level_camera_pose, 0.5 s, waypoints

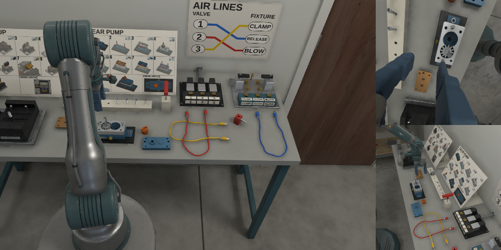R -301 934 937, 0 100 -2, -3 -2 -100, 50. Camera 1928, 4 73 68, 100 -6 0
R425733484500600498497498400050

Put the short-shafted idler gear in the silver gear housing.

R402738511499600493479493402050
